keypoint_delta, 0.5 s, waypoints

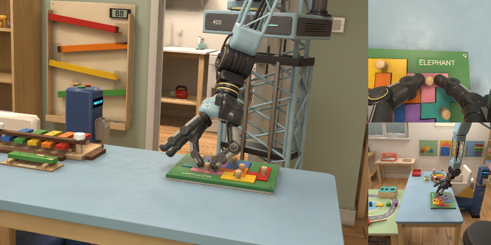R 80 344 1146, -23 88 -41, -95 -10 31, 14, tips 0 -20 175, 30 112 167, 0 17 179, -30 110 168. Camera 388, 1 21 98, 100 -6 0

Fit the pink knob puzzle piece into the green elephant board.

R500496500520503493480499506t500485501i500506495m500510499r500507495
